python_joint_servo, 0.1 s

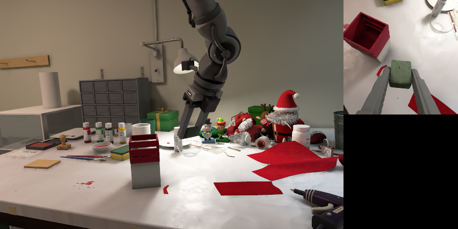R joints -34 46 -12 95 63 44 64, 487 357 156, -2 55 -84, 100 5 0, 37. Torso joints 305. Camera 173 -181 302, 44 89 -16, 89 -45 -4
arm.servo_j([-0.589, 0.802, -0.207, 1.660, 1.105, 0.773, 1.124])
arm.gripper.move(0.037)
torso.move(0.305)

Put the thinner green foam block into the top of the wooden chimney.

arm.servo_j([-0.674, 0.794, -0.248, 1.596, 0.957, 0.848, 1.199])
arm.gripper.move(0.035)
